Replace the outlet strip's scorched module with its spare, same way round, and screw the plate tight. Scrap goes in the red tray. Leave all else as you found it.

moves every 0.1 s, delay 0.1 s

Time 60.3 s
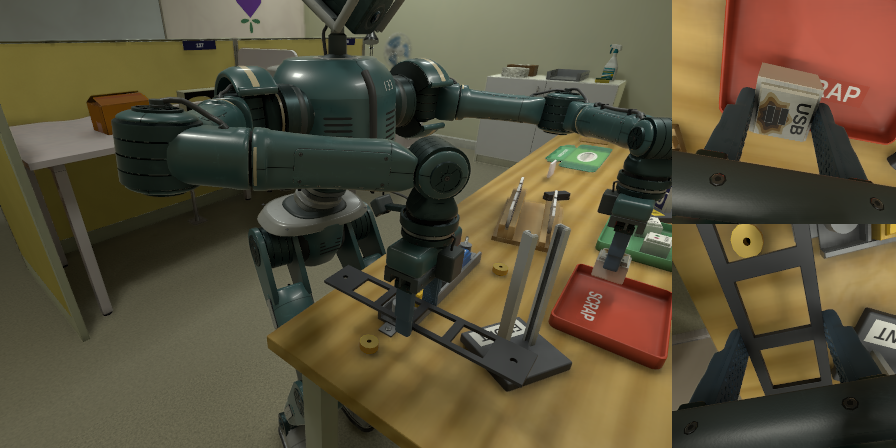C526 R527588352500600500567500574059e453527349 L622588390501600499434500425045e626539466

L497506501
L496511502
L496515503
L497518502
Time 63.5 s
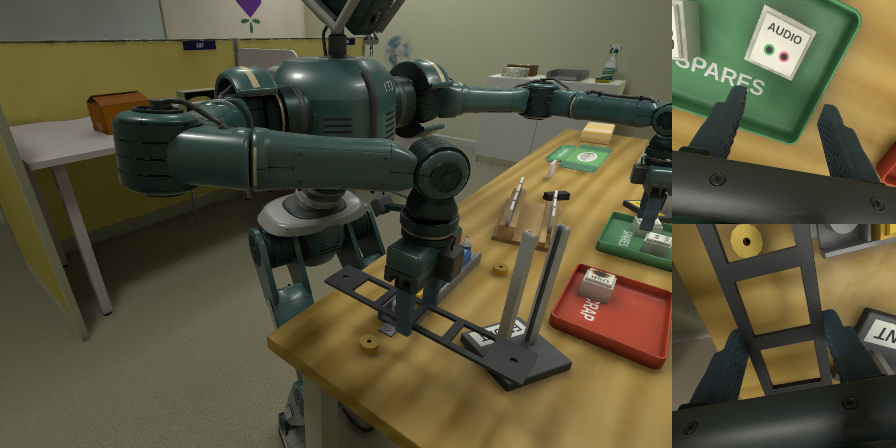C526 R527588352500600500567500574059e453527349 L669589433505600497448500414058e628537500

L539498534499496499500
L537498531499496499500
L533498528500496498500
L526499522500497498500
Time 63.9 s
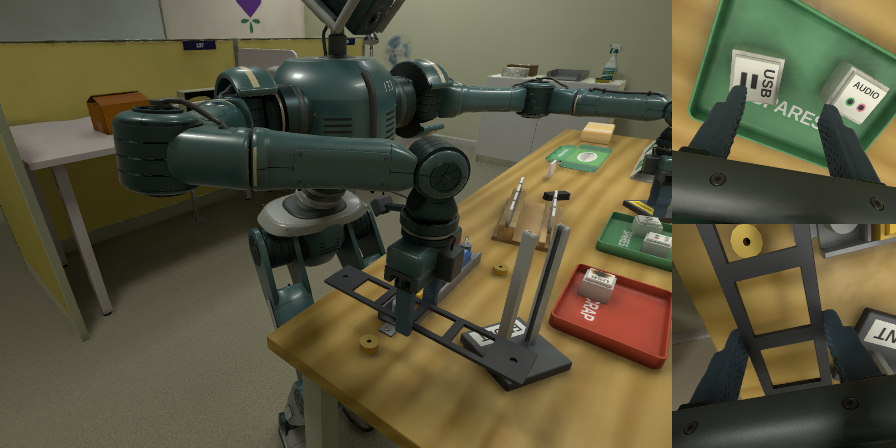C526 R527588352500600500567500574059e453527349 L685588447506600496453499412058e628537502

L517500515
L509500508
hold
hold
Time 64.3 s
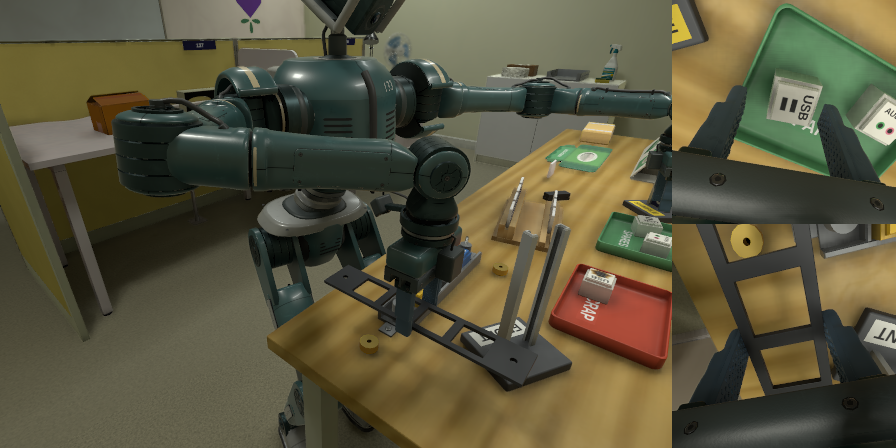C526 R527588352500600500567500574059e453527349 L690588451507600496455500411058e628537502

hold
hold
L499502499
L497505498
L493510498
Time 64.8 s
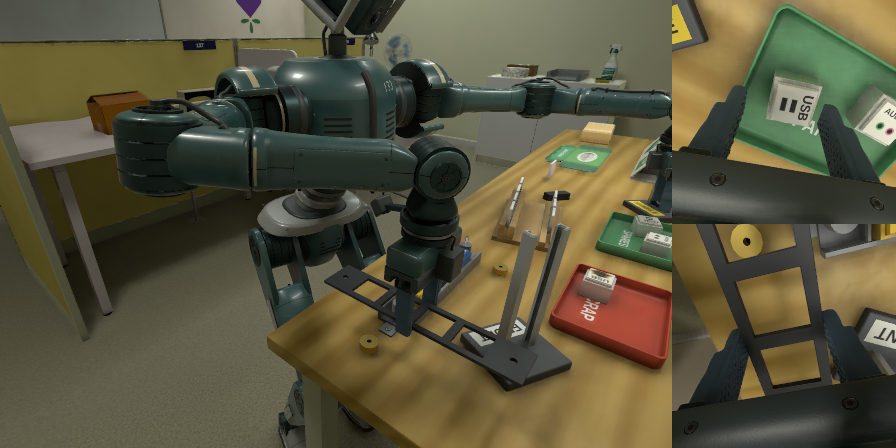C526 R527588352500600500567500574059e453527349 L689589451508600496455500411058e628538502

L490514497
L491516497
L494517498
L497516499
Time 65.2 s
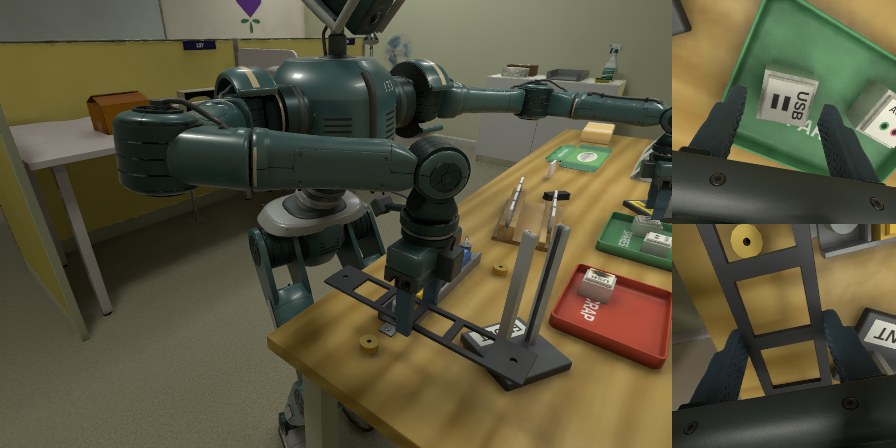C526 R527588352500600500567500574059e453527349 L686595449508600496455500411058e627539505

L499513500e500500500
L500509500
L500505500
hold
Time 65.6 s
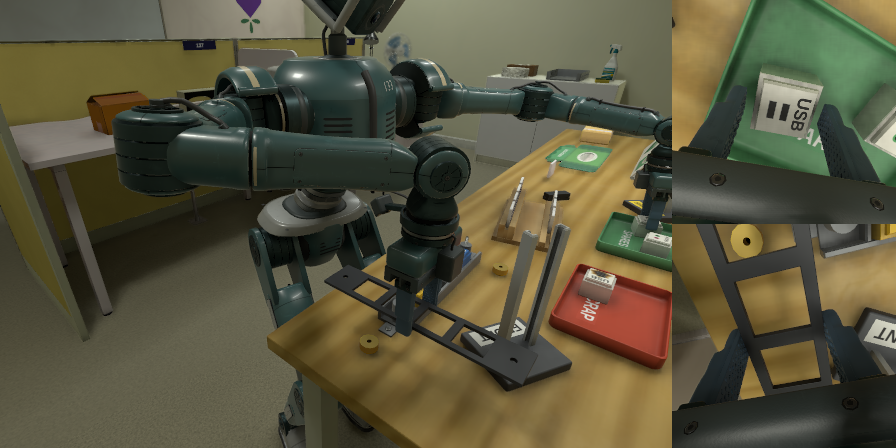C526 R527588352500600500567500574059e453527349 L685600449508600496455500411058e627540504

hold
L500500500500500500460
L500500500500500500460
L500500500500500500460
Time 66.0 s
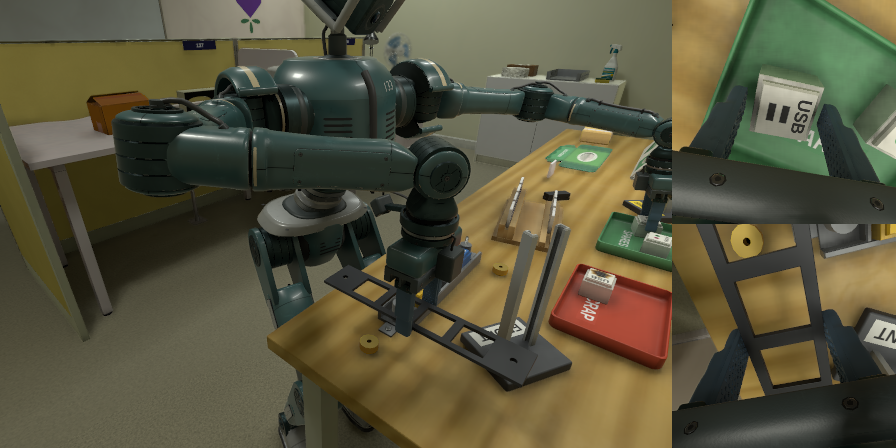C526 R527588352500600500567500574059e453527349 L685600449508600496455500411049e627540504

L500500500500500500460
L500500500500500500490
L500500500500500500490
L500500500500500500490
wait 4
L500497500
L500493500
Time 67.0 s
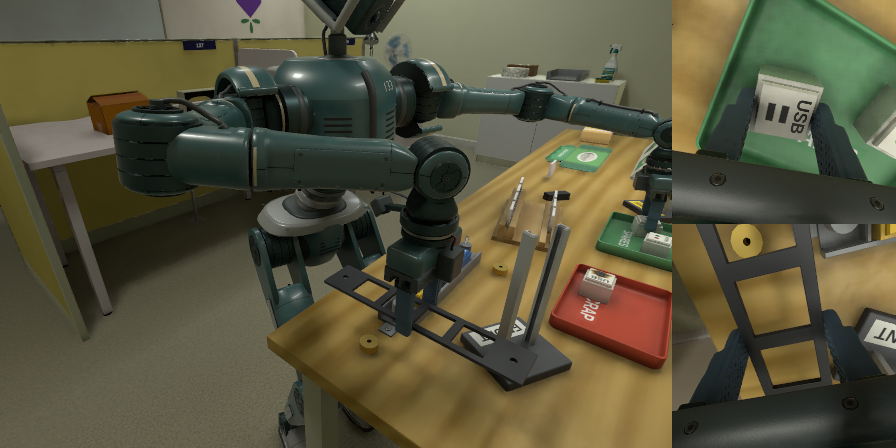C526 R527588352500600500567500574059e453527349 L685600449508600496454500411045e627540504

L500484499
L498476499
L493470496500498501500
L486467492500495501500
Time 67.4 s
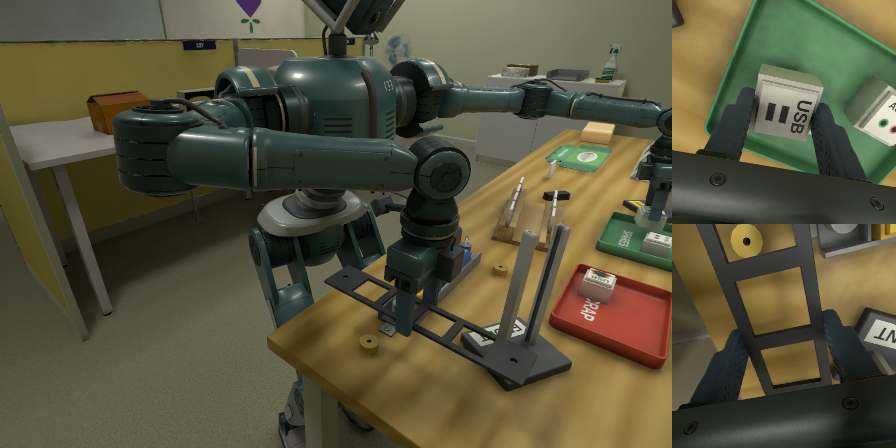C526 R527588352499600500567500574059e453527349 L684590449507600496456499410045e627537505

L476471486500493501500
L466477481500491501500
L459483477500489501500
L456486475500487501500
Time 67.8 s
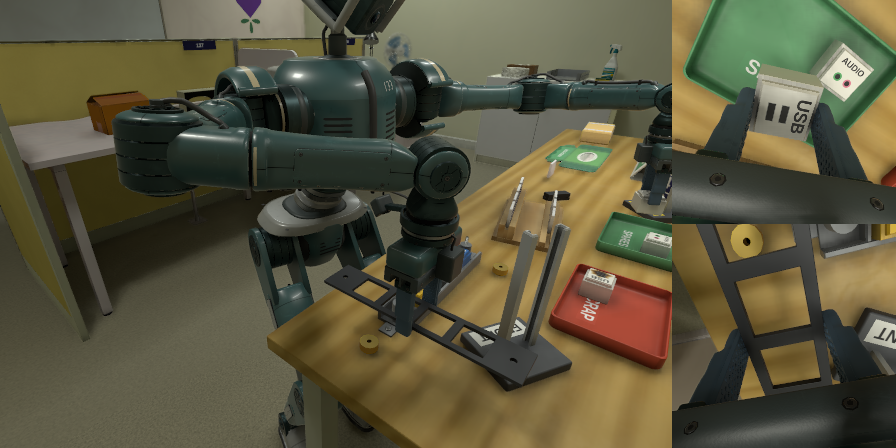C526 R527588352499600500567500574059e453527349 L670580441507600497468499405045e627536507

L454487474500487501500e502495496
L454488474500487501500e503495492
L454489475500487501500e501497488
L454490476500487502500e502498487
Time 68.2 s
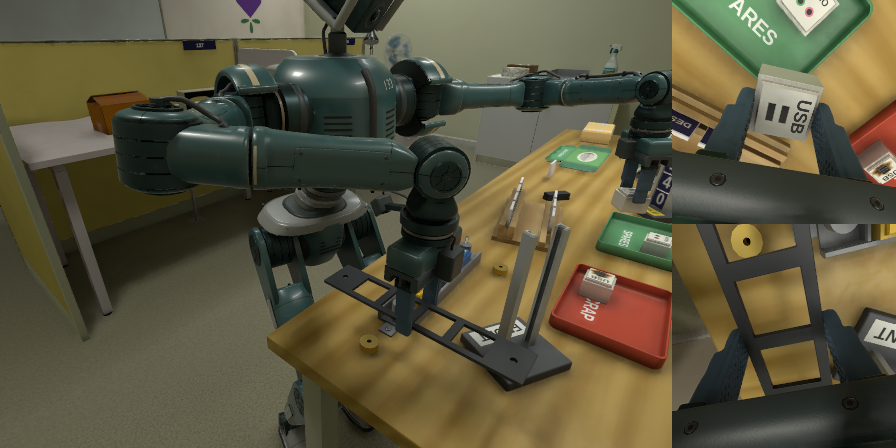C526 R527589352499600500567500574059e453527349 L651574430508600498487499401045e628534503

L452493478500487502500
L452497479500487501500
L451502481500487501500
L450505482500487501500
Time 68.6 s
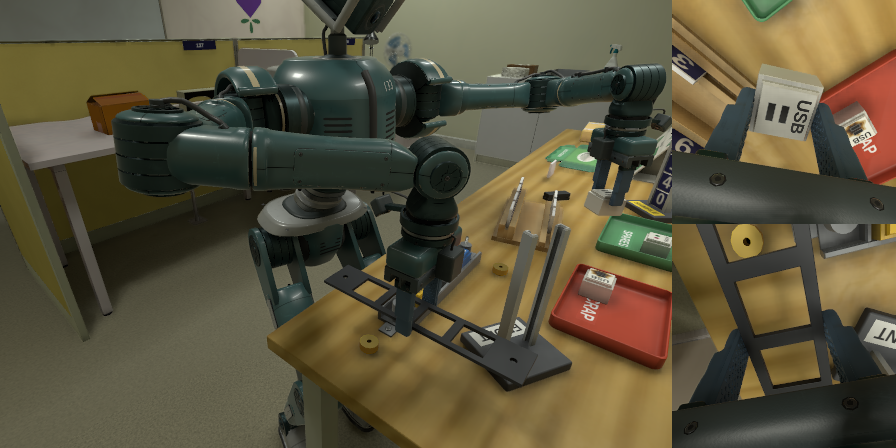C526 R527588352499600500567500574059e453527349 L629573421507600499507499400045e629534496

L449506483500486501500
L449506484500486501500e501499473
Re500499500 L449506484501487501500e499498469
L450506483500487500500e498500466
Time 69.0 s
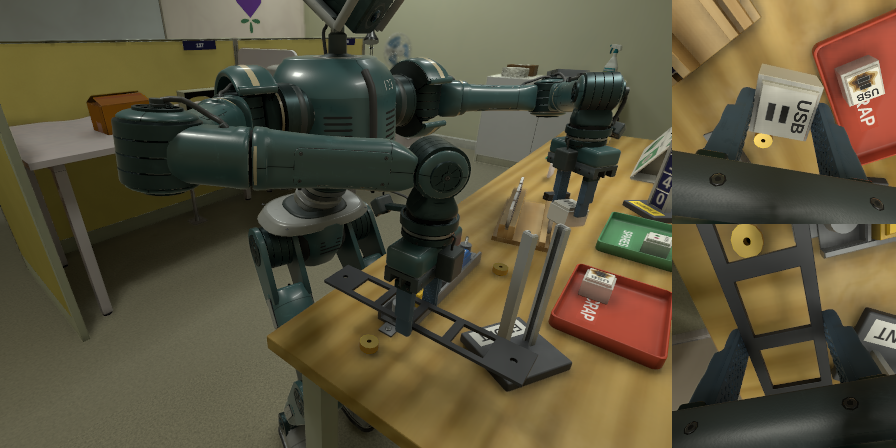C526 R527588352500600500567500574059e453527349 L607576414506600500526499404045e629534484

L450507483500487500500e496502463
L450506483500487501500e493501460
L449506484501486501500e490502456
L450506484501486500500e488502456
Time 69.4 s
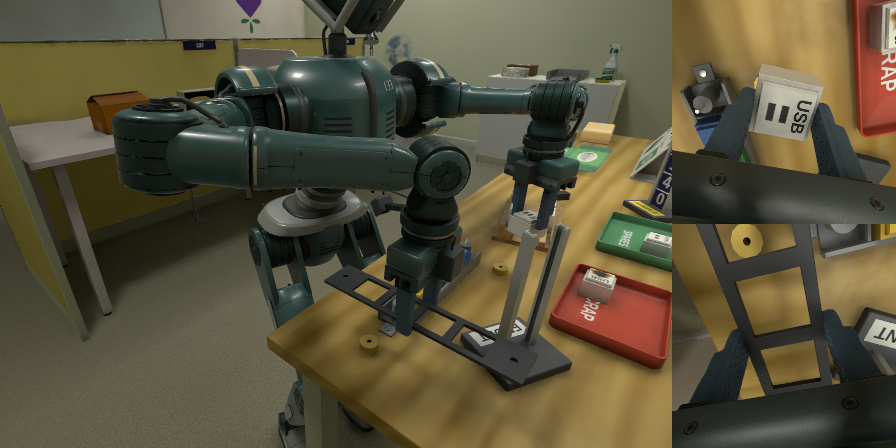C526 R527588352500600500567500574059e453527349 L585578407506600502545499411045e626535466

L450506483500487500500e484501456
L450506483500487500500e480501456
L450506484500487500500e476501456
L450506484500487500500
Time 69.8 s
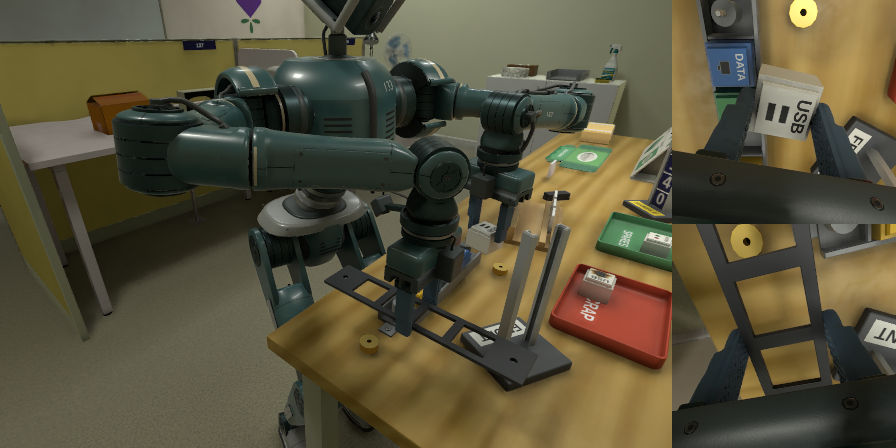C526 R527588352499600500567500574059e453527349 L563581400506600503561499421045e617535447

L454507484500488500500
L460509486500489500500
L470510490500492500500
L480510494500495500500
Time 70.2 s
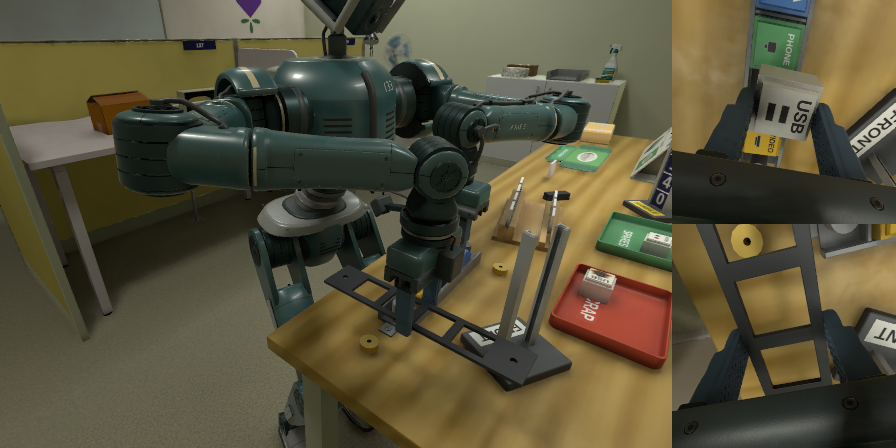C526 R527588352500600500567500574059e453527349 L546585394506600504573498432045e606537432

L491509497
L497506499
L500503500
hold
